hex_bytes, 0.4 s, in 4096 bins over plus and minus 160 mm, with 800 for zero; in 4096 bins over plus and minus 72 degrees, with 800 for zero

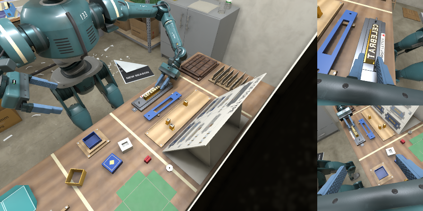R -326 394 369, 65 67 34, 46 0 -89, 110. L 7 645 687, -55 57 -60, -73 1 68, 27. Base. Camera 1534, 0 76 65, 100 0 0

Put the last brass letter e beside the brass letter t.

8008008008008008000008AA7EA7A48107F97F2C34800800800
